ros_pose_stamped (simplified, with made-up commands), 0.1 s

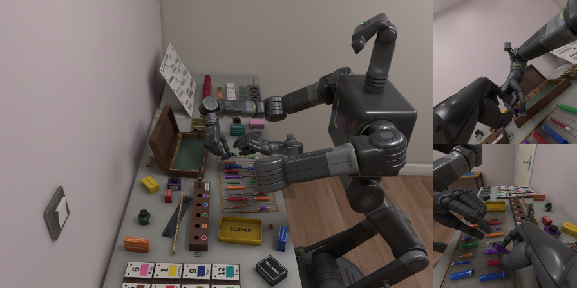R 456 -153 96, -56 22 -80, 36 93 1, 2, tips 16 35 124, 17 60 125, 6 45 62, -11 42 56, -22 42 51. L 411 -132 142, 69 -26 -67, -63 23 -74, 11, tips 15 -28 124, 15 -65 125, 6 -44 74, -10 -40 66, -21 -39 60. Base. Camera 493 1087 980, 0 -83 -56, -100 -2 2
right_pose: {position: {x: 0.4565, y: -0.1531, z: 0.0958}, orientation: {x: -0.172, y: -0.933, z: -0.060, w: 0.309}}
right_gripper: {position: 0.0024}
right_thumb: {thumb_x: 0.0158, thumb_y: 0.0349, thumb_z: 0.1235}
right_index: {index_x: 0.0170, index_y: 0.0596, index_z: 0.1252}
right_middle: {middle_x: 0.0062, middle_y: 0.0450, middle_z: 0.0623}
right_ring: {ring_x: -0.0105, ring_y: 0.0425, ring_z: 0.0560}
right_little: {little_x: -0.0221, little_y: 0.0423, little_z: 0.0510}
left_pose: {position: {x: 0.4109, y: -0.1318, z: 0.1418}, orientation: {x: -0.524, y: 0.749, z: -0.332, w: 0.231}}
left_gripper: {position: 0.0113}
left_thumb: {thumb_x: 0.0149, thumb_y: -0.0280, thumb_z: 0.1243}
left_index: {index_x: 0.0154, index_y: -0.0649, index_z: 0.1248}
left_middle: {middle_x: 0.0062, middle_y: -0.0437, middle_z: 0.0741}
left_ring: {ring_x: -0.0098, ring_y: -0.0401, ring_z: 0.0662}
left_little: {little_x: -0.0214, little_y: -0.0392, little_z: 0.0597}
base: {forward: 0.0000, left: 0.0000, turn_left: 0.000}

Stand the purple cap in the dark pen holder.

right_pose: {position: {x: 0.4565, y: -0.1531, z: 0.0955}, orientation: {x: -0.171, y: -0.934, z: -0.060, w: 0.309}}
right_gripper: {position: 0.0000}
right_thumb: {thumb_x: 0.0182, thumb_y: 0.0505, thumb_z: 0.1178}
right_index: {index_x: 0.0186, index_y: 0.0441, index_z: 0.1191}
right_middle: {middle_x: 0.0062, middle_y: 0.0445, middle_z: 0.0630}
right_ring: {ring_x: -0.0107, ring_y: 0.0427, ring_z: 0.0557}
right_little: {little_x: -0.0218, little_y: 0.0422, little_z: 0.0509}
left_pose: {position: {x: 0.4159, y: -0.1379, z: 0.1236}, orientation: {x: -0.513, y: 0.747, z: -0.346, w: 0.243}}
left_gripper: {position: 0.0114}
left_thumb: {thumb_x: 0.0153, thumb_y: -0.0286, thumb_z: 0.1241}
left_index: {index_x: 0.0153, index_y: -0.0653, index_z: 0.1248}
left_middle: {middle_x: 0.0061, middle_y: -0.0436, middle_z: 0.0741}
left_little: {little_x: -0.0212, little_y: -0.0392, little_z: 0.0598}
base: {forward: -0.0001, left: 0.0000, turn_left: 0.000}
